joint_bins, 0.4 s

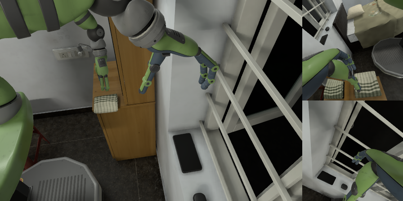R joints -27 24 -8 78 -32 52 28, 696 -132 1279, 0 0 -100, 100 0 0, 118, tips 15 -28 141, 23 110 144, 6 110 144. L joints 25 29 0 120 15 33 -109, 456 348 865, -15 13 -98, -26 95 17, 48, tips 15 -10 146, 24 -72 144, 6 -73 143. Torso joints 506. Camera 606 -461 1620, 8 65 -76, 99 -15 -3

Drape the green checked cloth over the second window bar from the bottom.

128 128 128 128 128 128 128 255 128 128 128 128 128 128 128 128 128 167 161 148 114 123 130 68 104 128 128 128 128 128 128 128 128 128 128
